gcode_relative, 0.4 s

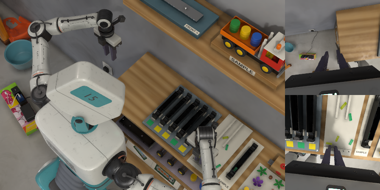R 369 -336 28, 1 0 -100, 1 -100 0, 14. L 438 281 132, 0 0 -100, 3 -100 0, 35. Base. Camera -254 -656 1734, 35 37 -86, 70 -71 -2

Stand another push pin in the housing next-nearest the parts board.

T1 G91 G1 X0.0 Y0.0 Z0.0 A0.0 B0.0 C0.0 S7.4
